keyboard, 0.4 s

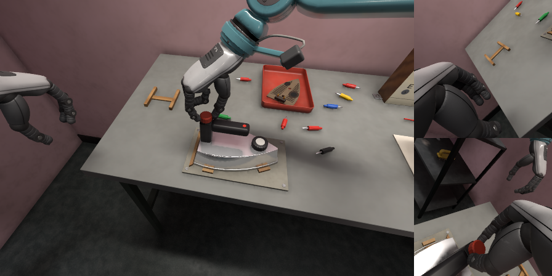R -2 280 291, 2 100 0, -97 2 -23, 10, tips 15 29 124, 15 64 125, 7 44 68. L -280 268 246, 0 100 0, -23 0 -97, 38, tips 15 -20 124, 23 -73 125, 6 -73 126. Base. Camera 1208, 0 77 63, 100 0 0

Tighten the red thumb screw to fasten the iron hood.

R> a1 f1 s1 e34 x10 middle 0 0 -3
